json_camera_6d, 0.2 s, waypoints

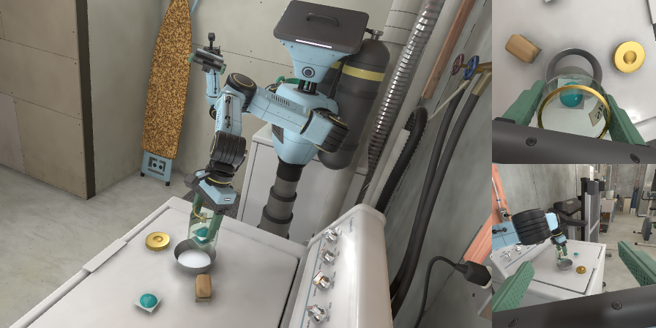R -147 -363 1108, 0 50 -87, -93 -31 -18, 110. L -108 149 751, -32 89 32, -57 -45 69, 74. Camera 1515, 18 -89 -43
{"right": {"position": [-0.147, -0.363, 1.108], "rotation": [0.360, -0.809, -0.466, -0.933, -0.312, -0.178], "gripper": 0.110}, "left": {"position": [-0.108, 0.149, 0.751], "rotation": [-0.757, -0.036, -0.652, -0.570, -0.451, 0.686], "gripper": 0.074}}

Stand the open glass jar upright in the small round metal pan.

{"right": {"position": [-0.146, -0.363, 1.107], "rotation": [0.359, -0.809, -0.466, -0.933, -0.312, -0.179], "gripper": 0.110}, "left": {"position": [-0.122, 0.156, 0.752], "rotation": [-0.762, -0.040, -0.646, -0.562, -0.453, 0.692], "gripper": 0.064}}
